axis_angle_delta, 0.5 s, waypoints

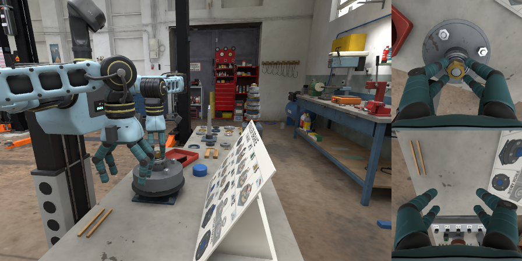R 363 -342 1044, 0 0 -100, 100 0 0, 68, tips 19 -42 131, 19 42 131, -19 42 131, -19 -42 131. L 342 -78 1000, 0 0 -100, 37 -93 0, 27, tips 18 21 131, 19 -21 131, -19 -22 131, -19 21 131. Base. Camera 584 -749 1258, -15 96 -25, 99 15 -1

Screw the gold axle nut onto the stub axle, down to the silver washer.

right position: 0.0 0.0 0.0; gripper: 6.8; thumb: 0.0 0.0 0.0; index: 0.0 0.0 0.0; ring: 0.0 -0.1 0.0
left position: 0.0 0.0 0.0; rotation: 0.00 0.00 1.00 35.5; gripper: 2.6; thumb: 0.0 -0.1 0.0; index: 0.0 0.1 0.0; middle: 0.0 0.1 0.0; ring: 0.0 0.0 0.0
base: 0.0 0.0 0.0
